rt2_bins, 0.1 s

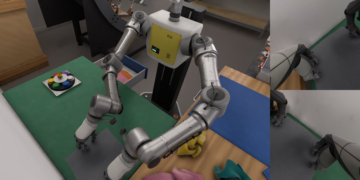R 813 98 836, 1 0 -100, 100 0 1, 26, tips 14 23 134, 26 65 136, 7 65 135, -11 43 71. L 822 293 837, 1 0 -100, -100 7 -1, 27, tips 14 -25 135, 26 -67 136, 7 -69 135, -11 -43 71. Base. Camera 954 472 1593, -54 -44 -71, -67 74 6

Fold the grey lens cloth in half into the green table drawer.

0 129 128 128 128 128 128 235 128 128 128 128 126 128 128 127 128 128 128 128 129 128 128 128 128 128 222 129 127 128 128 129 128 128 130 128 128 128 128 128 128 128
